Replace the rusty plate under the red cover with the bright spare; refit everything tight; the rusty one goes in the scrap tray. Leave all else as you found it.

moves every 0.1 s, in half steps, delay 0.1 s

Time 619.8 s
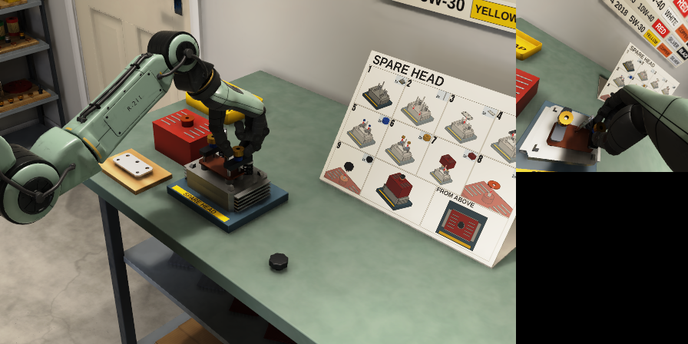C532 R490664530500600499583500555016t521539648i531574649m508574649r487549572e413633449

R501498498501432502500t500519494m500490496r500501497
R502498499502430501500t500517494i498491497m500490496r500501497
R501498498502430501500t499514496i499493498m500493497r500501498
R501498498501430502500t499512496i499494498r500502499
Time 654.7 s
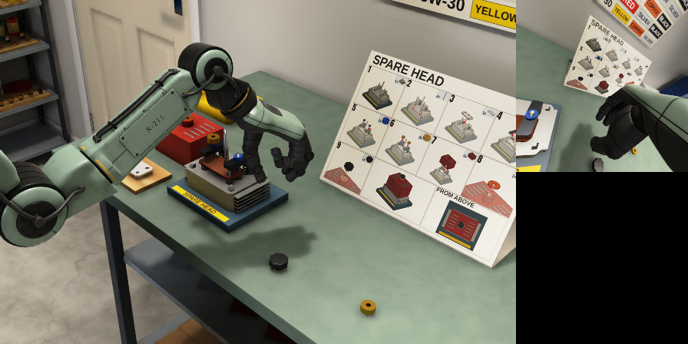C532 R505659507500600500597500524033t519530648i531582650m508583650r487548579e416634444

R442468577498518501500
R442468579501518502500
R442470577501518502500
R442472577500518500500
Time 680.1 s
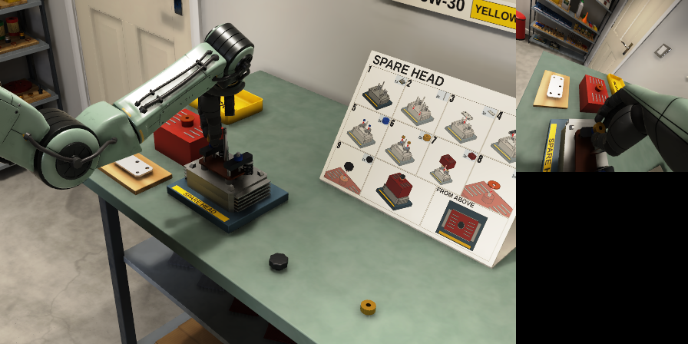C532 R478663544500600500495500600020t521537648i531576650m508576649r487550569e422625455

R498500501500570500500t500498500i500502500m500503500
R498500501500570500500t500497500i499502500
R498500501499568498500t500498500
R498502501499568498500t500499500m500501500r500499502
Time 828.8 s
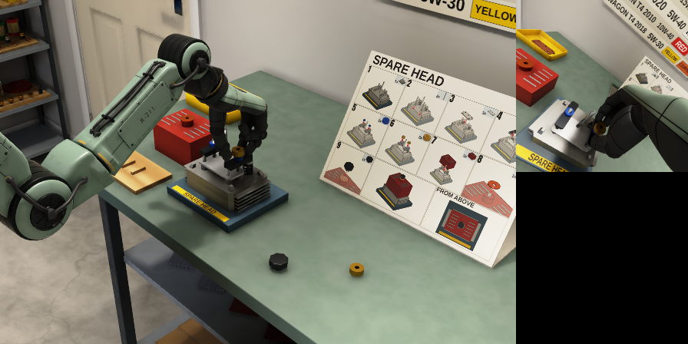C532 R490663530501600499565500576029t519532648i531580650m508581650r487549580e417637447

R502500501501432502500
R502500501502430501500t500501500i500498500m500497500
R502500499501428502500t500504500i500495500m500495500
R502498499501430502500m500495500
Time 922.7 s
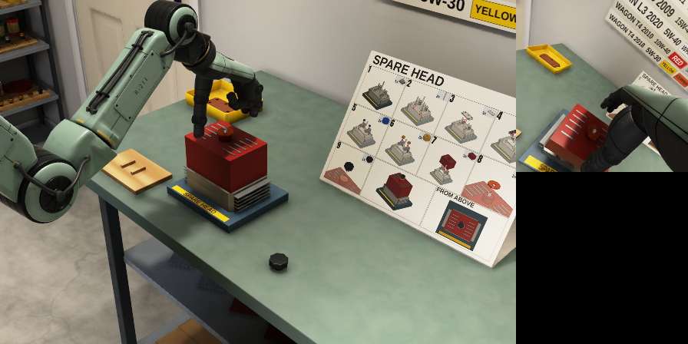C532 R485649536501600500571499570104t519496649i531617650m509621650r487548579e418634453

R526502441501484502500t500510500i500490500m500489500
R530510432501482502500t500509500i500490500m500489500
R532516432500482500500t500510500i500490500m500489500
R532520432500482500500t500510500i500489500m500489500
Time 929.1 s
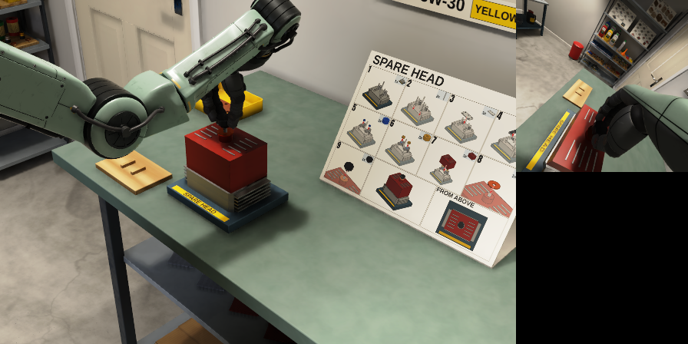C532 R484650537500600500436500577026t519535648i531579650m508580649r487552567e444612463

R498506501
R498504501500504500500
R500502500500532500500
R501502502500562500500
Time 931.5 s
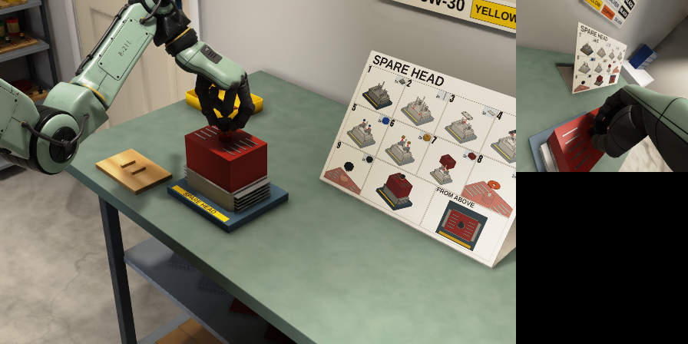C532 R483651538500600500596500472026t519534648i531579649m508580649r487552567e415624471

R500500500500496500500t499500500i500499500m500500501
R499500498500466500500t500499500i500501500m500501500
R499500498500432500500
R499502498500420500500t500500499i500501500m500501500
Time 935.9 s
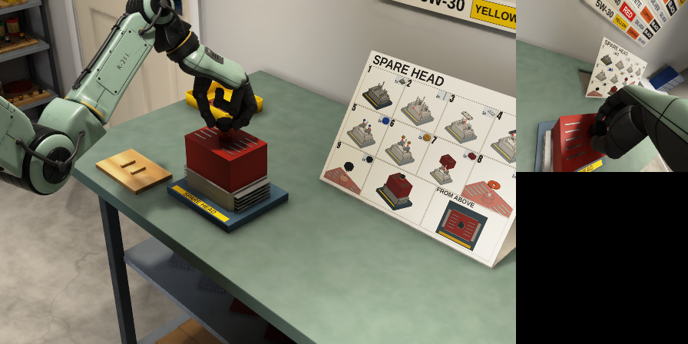C532 R483651538500600500598500519031t519531648i531582650m507581650r487551567e415632460

R499500498502424499500
R502500499502424501500i500501500m500502500r500499501
R502500499501424502500m500501500r500498506
R502500499502424501500t500499500i500501500r500497508
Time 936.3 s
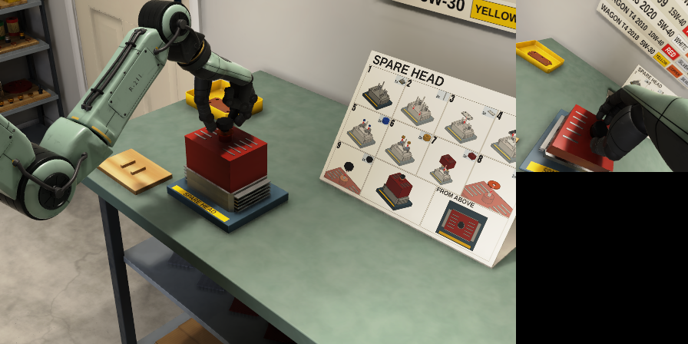C532 R483651538500600499571500571038t519528648i531585650m508585649r487551568e419634453

R502502499502426501500r500498508
R502500499501426502500r500500507
R501500498501422502500m501500500
R502500499501420502500t500501500i500498500m501499500r500500503
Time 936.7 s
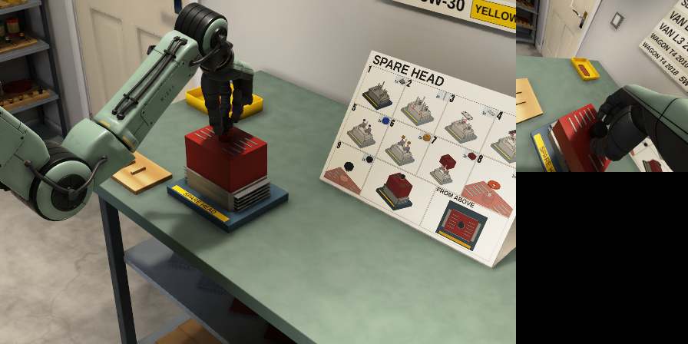C532 R484651538501600500520500598039t519527648i531586650m508585650r487548578e428630453

R502500499501420502500t500504500i500495500m500496500
R502498499501420502500
R502498499499422502500i500496500m500496500
R500498500499426502500t500503500i500496500m500496500
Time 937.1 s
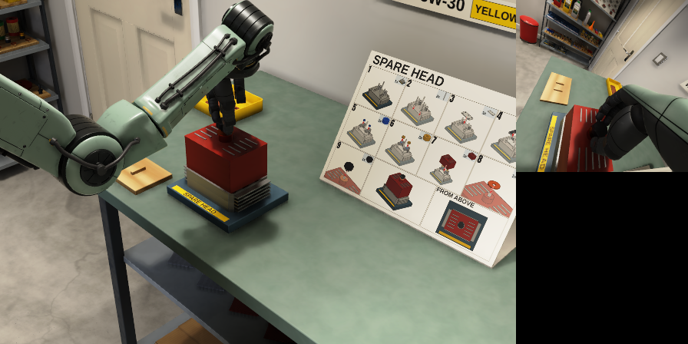C532 R484651537501600500459500591032t519530648i531581650m508582650r487548580e440618459

R500498500501452502500i500495500m500496500
Rt500499500i499500500m500499500
R499500498498498501500t500507499i499497499m500498499r500500499
Rt501517496i499493498m500494498r500500497
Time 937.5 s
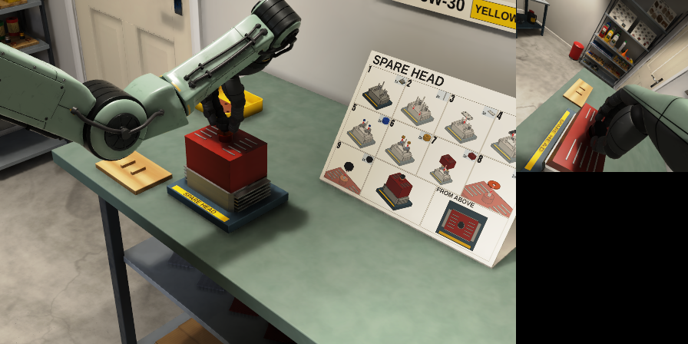C532 R484651538500600501435500576030t520530648i531580650m508580650r487548580e444612463

Rt502521494i499490497m500491496r500500496
Rt501515496i499492498m500493497
R498498501500504500500t501516496i499490498m500491497r500500496
R498498501500528500500
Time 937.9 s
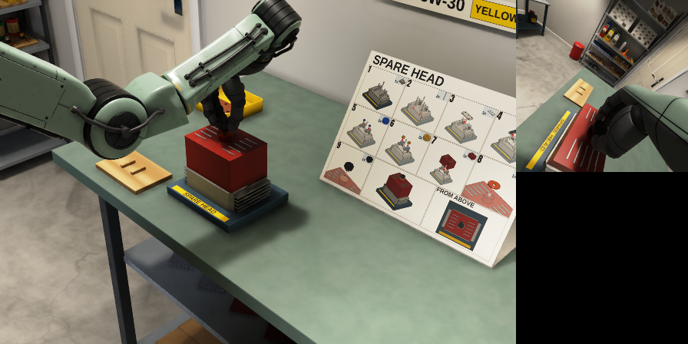C532 R484651537500600500435500576027t520533648i531579650m508579649r487548576e444612463

R498500501500558500500i499491498r500500497
R498500499500574500500r500501497
R499500498500580500500t502519495i498491497m499491497r500501497
R500500500499580498500t503522494i498489497m499489496r500501497
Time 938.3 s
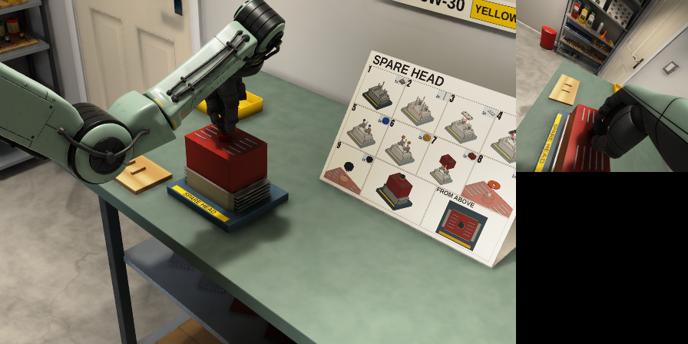C532 R484651537499600500475500597027t518533648i531578650m508579650r487549571e434625456

R498500501499580498500t504524493i498488497m499488496r500501497
R498500501502578499500
R500500500502576499500r500502498
R498500501499576498500i498488496
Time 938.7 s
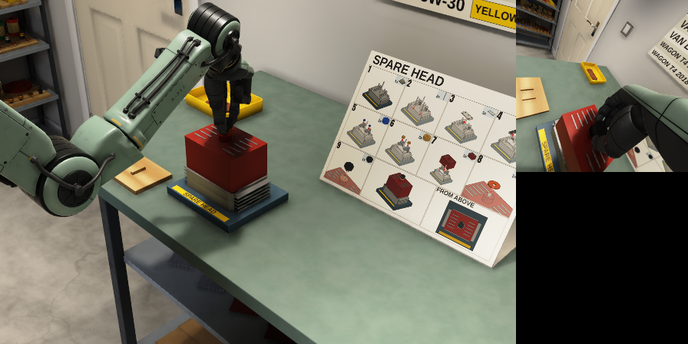C532 R484651537499600501535500594026t519533648i531578650m508579650r487550568e423632452

R498500501498574499500
R498500501498574499500
R498500501498576501500
R498500501498576501500
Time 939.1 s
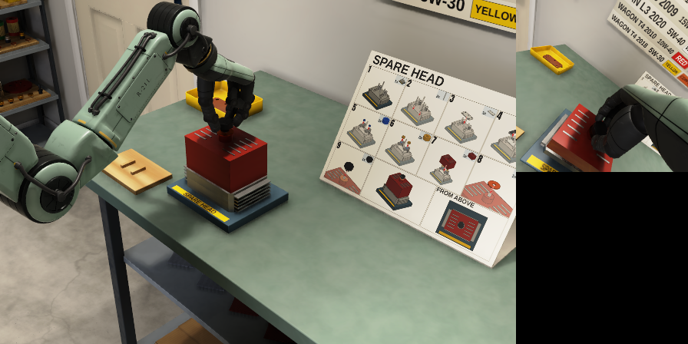C532 R484651538500600501581500559026t519533648i530578650m508579650r487551567e416634455

R498500501498576499500
R498500501498578499500
R498500501498580501500
R498500501498580501500t503520494i499490497m500490496
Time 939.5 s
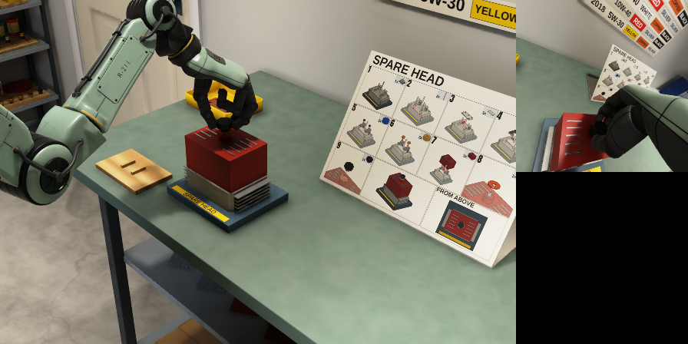C532 R484651538500600501600500503026t519533648i530578650m508578650r487551567e414629465

R498500501498554501500t501509498i500496499m500496499
Rt500499500i500501500m500501500
R498500501498476501500
R500500500498438501500t500499500i499501500
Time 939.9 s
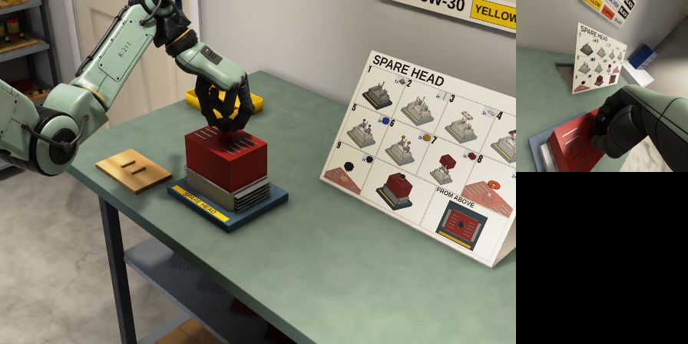C532 R484651538501600501597500474029t519532648i531580650m508580650r487551567e415626469

R499500498498420501500t500499500m500501500
R499500498500418500500t500498500i500502500m500502500
R500502500501422502500t500494500i500506500m500506500r500499502
R499502498501424502500t500495500r500499506
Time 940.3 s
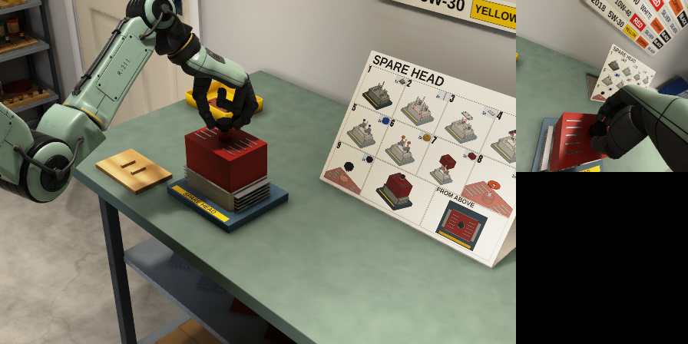C532 R483651538500600499595500532032t519530648i530582650m508582650r487551567e415633458

R499500498502424499500t500497500i500503500r500499507
R501500498502424501500m500501500r500499507
R502500499501424502500r500499506
R502500499501426502500r500498505
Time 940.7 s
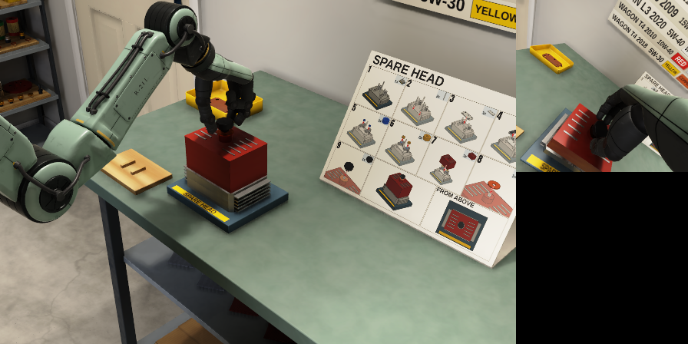C532 R483651537501600499561500579041t519526648i530586650m508586650r487550575e420633453

R502500499501426502500
R502500499501424502500
R502500499501422502500t501501500i500497500m501498500r500500501
R502500499501418502500t501505500i500494500m501495500
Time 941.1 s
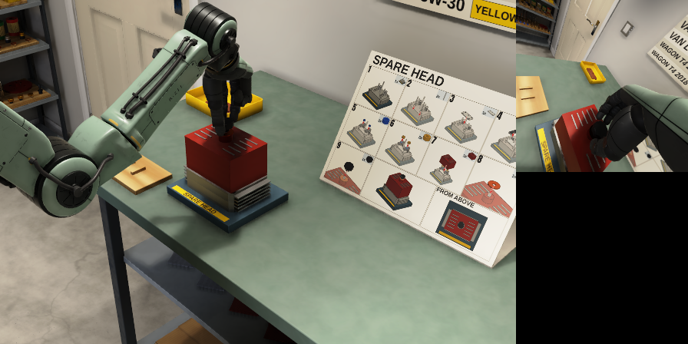C532 R484651537501600500507500600041t519526648i530586650m508586650r487548579e430628454

R502500499501418502500t500508500i500494500m500495500
R502500499499420502500t500504500i500494500m500494500
R502498499499424502500t500499500i500496500m500494500
R500498500499450502500t500505499i500495499m500497499r500500499
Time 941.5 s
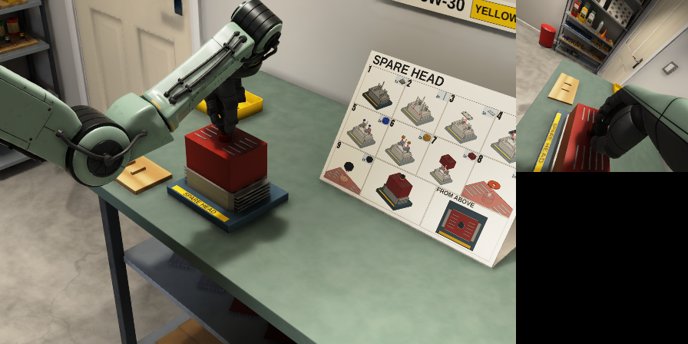C532 R484652537501600500447500585030t520531649i531580651m508580650r487548580e442615462

Rt501516496i499491497m500494497r500500497
R499498496501522502500t502525493i498487496m499491495r500500496
R499498496501556502500t502522493i498488496
R498498499500572500500t503518495i499489497m500492497r500500496
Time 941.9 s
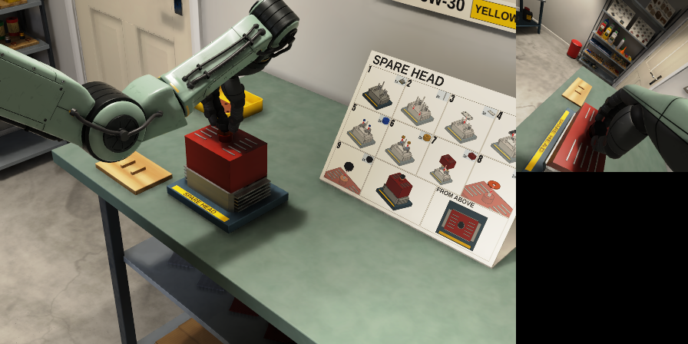C532 R484652538500600500446500584026t518533648i531579650m508578649r487548577e440618460

R498498499500580500500t504519495i498487497m500491497
R498498499500582500500t505522494i498486496m500489496r500500497
R498498499500582500500t505523493r500501497
R498498499500580500500r500501497
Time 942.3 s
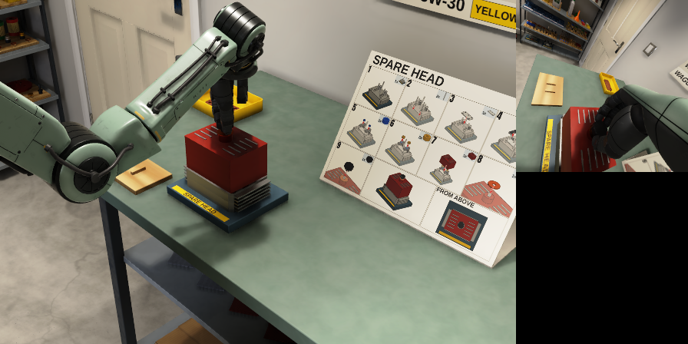C532 R484652537499600500504500600026t518533648i531579650m508578649r487548573e428629453

R496498501499578498500r500501497
R496498501499576498500t505523493r500501497
R496498501499576498500
R496498501499576498500
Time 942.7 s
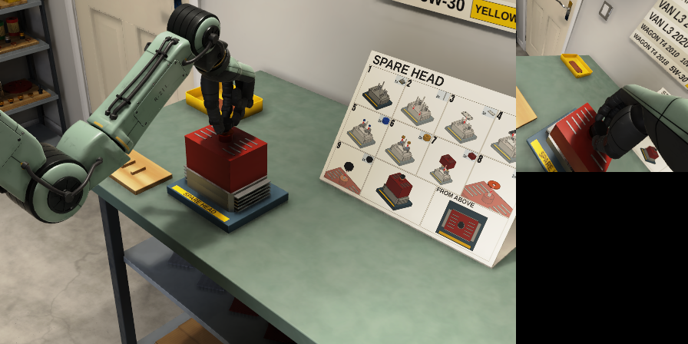C532 R484652537499600500559500581026t518533648i531578650m508578649r487550569e419634453

R496498501500576500500t506523493r500502499
R498498501498576501500
R499498502498576499500
R497498503498578499500
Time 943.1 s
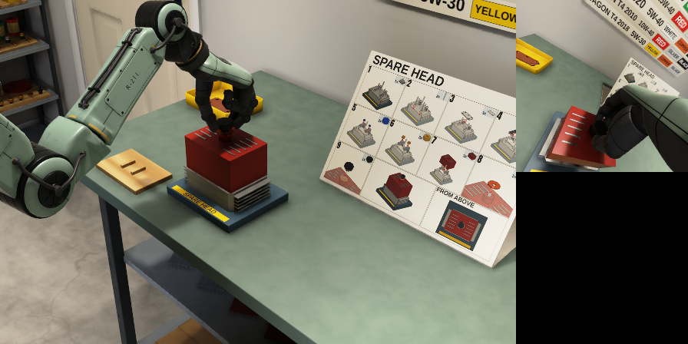C532 R484652537499600500594500535026t519533648i531579650m508578649r487552568e414632459

R497498503498582501500
R499498502498582501500t504521494m499491497
R499498502498558499500t502510498i499494499m500496499
R499498502498524499500t501500500i500501500m501500500
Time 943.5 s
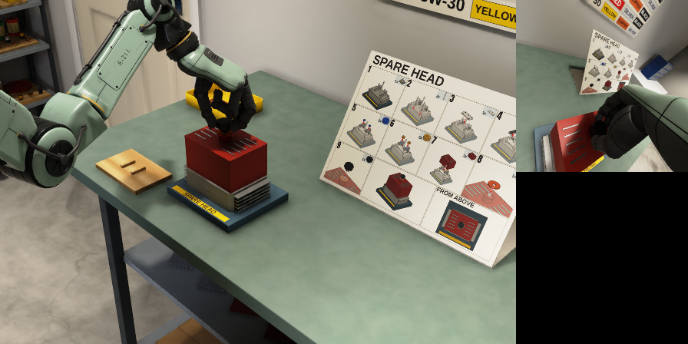C532 R484652537500600500597500476026t519533648i531579650m508578649r487552568e415625470

R499498502500480500500t500499500m500501500
R499498502500440500500i500501500
R498498501500422500500t501499500m500500499
R500500500500420500500t501498500i500501500m500501500
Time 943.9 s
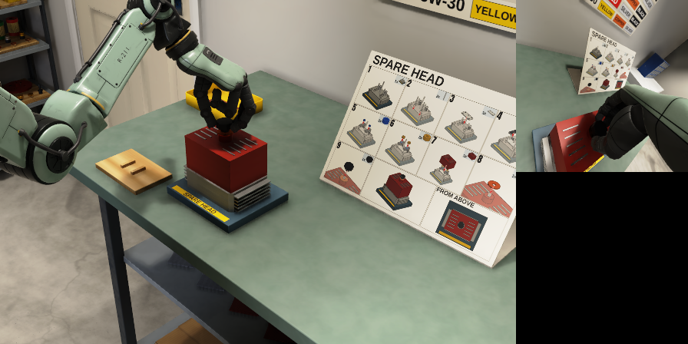C532 R484651538500600500600500501030t519531648i531581651m508580650r487552568e414630463

R500502500500422500500t500494500i500506500m501505500r500499502
R499502498502424499500t500495500i500506499m500506500r500498506
R499500498502424501500t500497500i500504499m500506500r500497508
R501500498501424502500m500502500r500498508
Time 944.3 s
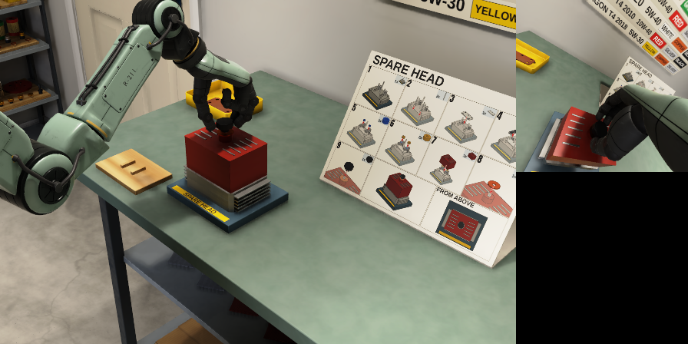C532 R483652538501600499582500557040t519526648i531586650m508585649r487550571e416634454

R502500499501426502500r500499506
R502500499501426502500
R502500499501424502500r500500502
R501502498501424502500
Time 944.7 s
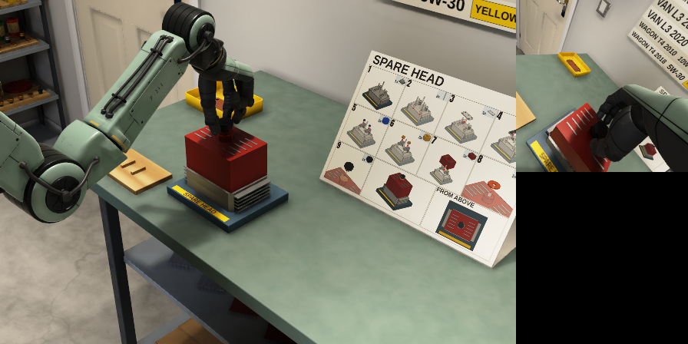C532 R484651538501600499537500593041t519526648i531586650m508586649r487549579e424631453

R502500499501422502500m500499500
R502500499501420502500t500504500i499496500m500496500
R502500499501418502500t500507500i499492500m500492500
R502500499499420502500t500509500i500491500m500496500
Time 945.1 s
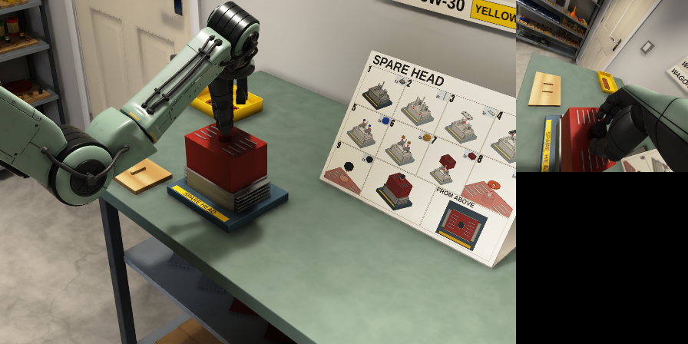C532 R484652538501600500477500597037t519528648i531584650m508584650r487549579e436622457

R502498499499426502500t500503500i500496500m500496500
R499498498499448502500t500499500i500501500m500499500
R499500498499478502500t501509498i499496499m500495499r500500498
Rt502519495i499490497m499492497r500500496
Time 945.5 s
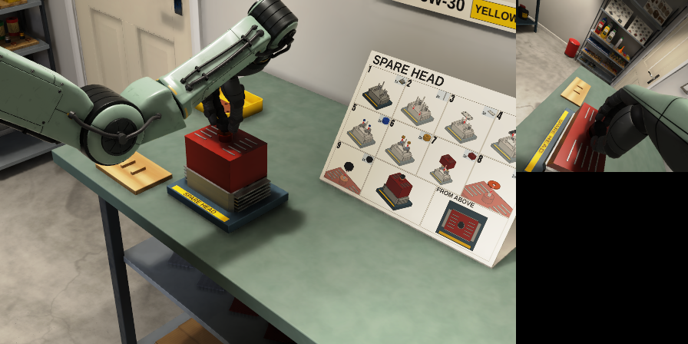C532 R484652538500600500435500576030t520531648i531581650m508580650r487549579e444612463

Rt502519495m499492497
R498498499500500500500t501515496r500500497
R498498501t501517495i498491497m500492497r500500497
Rt502520494i498490497m500491496r500500497
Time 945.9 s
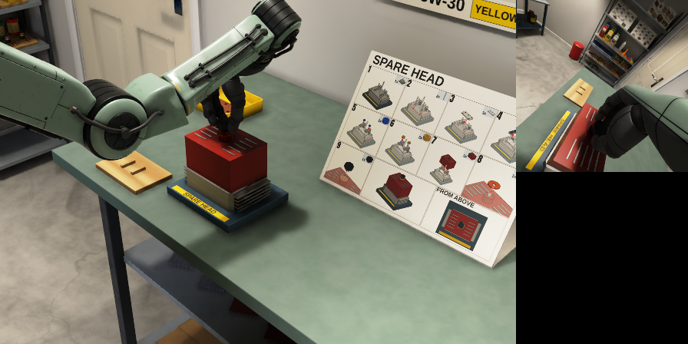C532 R484652537500600500435500576027t519533648i531579649m507579649r487549575e444612463

R500498500500522500500t502521493i498489497m500490496r500500497
R500498500500554500500t502523493i499487497m500489496r500501497
R498498499500572500500r500501497
R498498499500578500500r500501497
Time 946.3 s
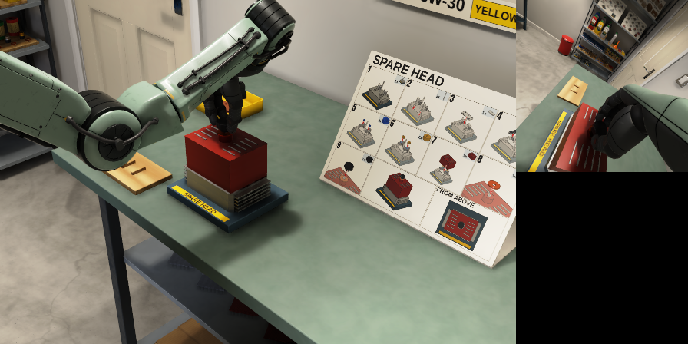C532 R484652537500600500458500591026t519533648i531579650m508578649r487549571e438621458

R498500501500580500500
R498500501499580498500t504523493r500501498
R498498501499578498500
R498500501500576500500
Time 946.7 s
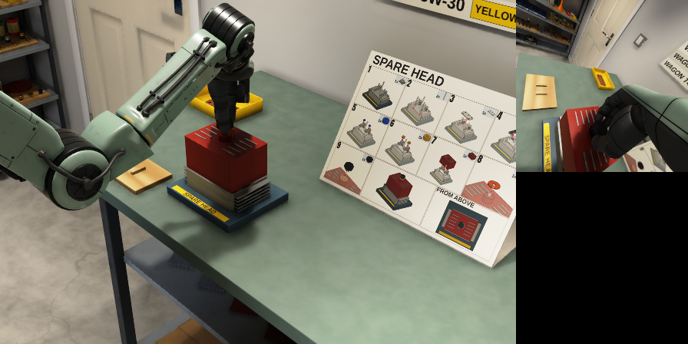C532 R484652537500600500518500598026t518533648i531578650m508579649r487550568e426631453

R498500501500576500500
R498498501499576498500
R498500501498576499500
R498500501498576499500
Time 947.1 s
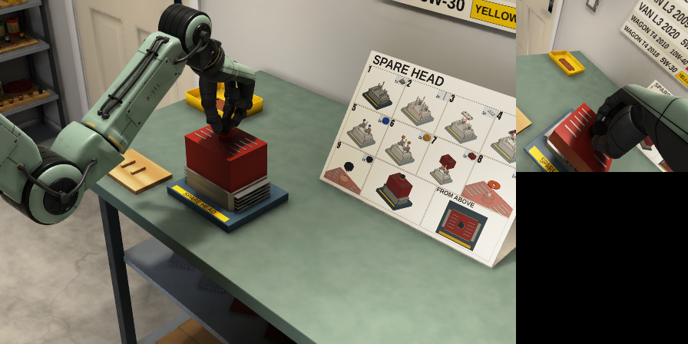C532 R484652537499600501569500572026t518533648i531578650m508579649r487551568e417634453

R498500501498576499500
R498500501498576499500
R498498501498578501500
R499500502498580501500t505523493i497488496r499501499
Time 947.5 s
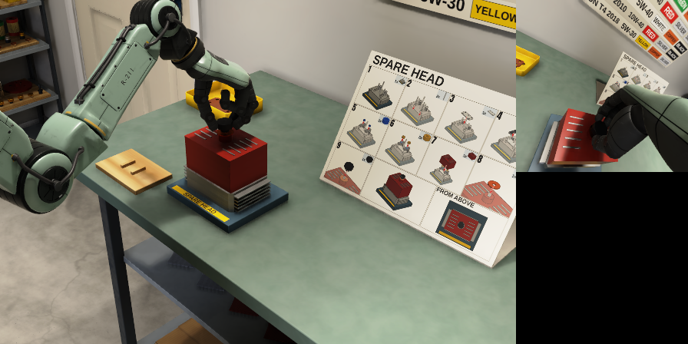C532 R484652537500600501598500521026t518533648i532578650m508579649r487551568e414631461

R499500502496580501500t505522493
R498498501496560501500t502511498i499494499m500495499r500501500
R498498501498528501500t499500500i501500500m501500500r501499501
R498498501498484501500m500501500
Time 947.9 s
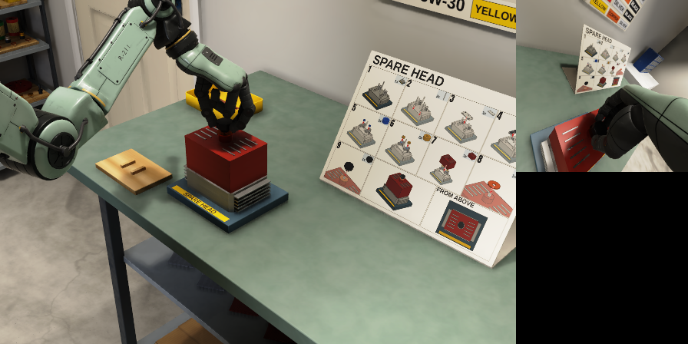C532 R484652538500600501596500472027t519533648i531579650m508579650r486552567e415625470

R498500501498442501500t500499500i500501500
R499500498498422501500i500501500m500500499
R499500498500420500500t500498500i500501500m500501500
R500502500500420500500t500495500i500505500m500505500r500500501
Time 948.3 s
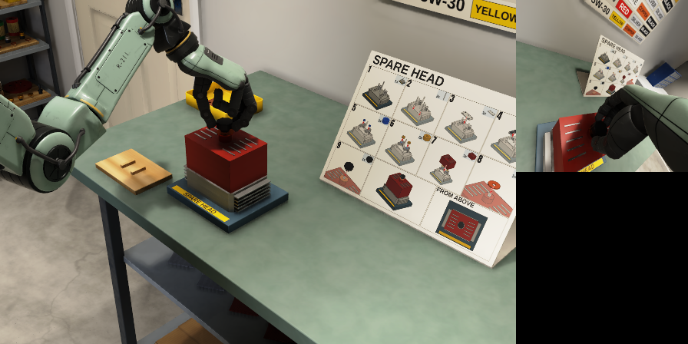C532 R484651537500600500599500514030t518531648i532581650m508581649r487551568e414631461

R500502500500422500500t501495500i499506500m500506500r500498506
R499500498502424501500t501497500i499504500r500497507
R501500498502426501500m500502500r500498508
R503500497500426500500r500500506
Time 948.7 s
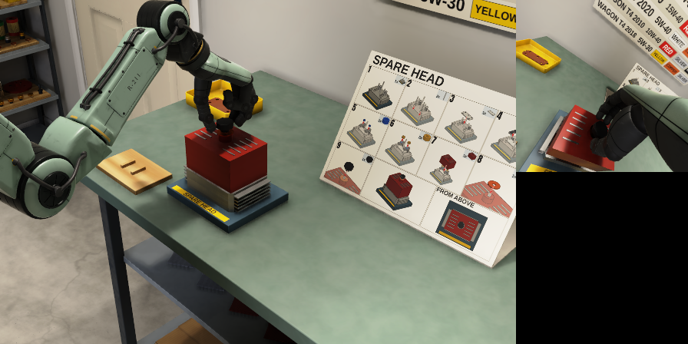C532 R483651538500600500574500568040t519527648i531586650m508587649r487548574e418634453

R501502498501424502500
R502502499501424502500r500500502
R502502499501424502500
R502500499501422502500i500498500r500500501
